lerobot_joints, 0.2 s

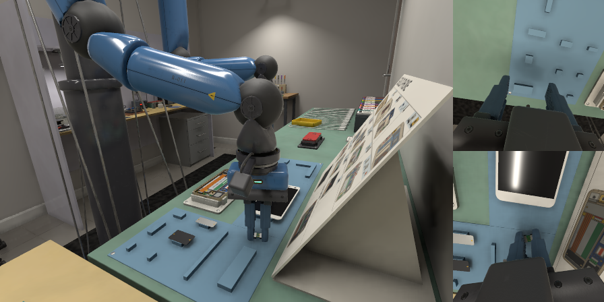R joints -9 19 55 0 -74 -100, 519 -146 12, 0 0 -100, 94 33 0, 14. L joints 4 -9 98 0 -90 -4, 380 236 67, 0 0 -100, 0 -100 0, 59. Torso joints 831. Base. Camera 666 -489 282, -49 82 -30, 86 50 -4
{"right_j1.pos": -9.1, "right_j2.pos": 18.5, "right_j3.pos": 55.0, "right_j4.pos": -0.2, "right_j5.pos": -73.6, "right_j6.pos": -100.2, "right_grip.pos": 14, "left_j1.pos": 4.1, "left_j2.pos": -8.5, "left_j3.pos": 98.2, "left_j4.pos": 0.2, "left_j5.pos": -89.7, "left_j6.pos": -4.1, "left_grip.pos": 63, "t1.pos": 831.1, "forward.pos": 0.0, "left.pos": 0.0, "turn_left.pos": 0.0}

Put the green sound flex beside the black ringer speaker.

{"right_j1.pos": -9.1, "right_j2.pos": 18.5, "right_j3.pos": 55.0, "right_j4.pos": -0.2, "right_j5.pos": -73.6, "right_j6.pos": -100.3, "right_grip.pos": 11, "left_j1.pos": 4.1, "left_j2.pos": -8.5, "left_j3.pos": 98.2, "left_j4.pos": 0.2, "left_j5.pos": -89.7, "left_j6.pos": -4.1, "left_grip.pos": 63, "t1.pos": 831.1, "forward.pos": 0.0, "left.pos": -0.1, "turn_left.pos": 0.0}
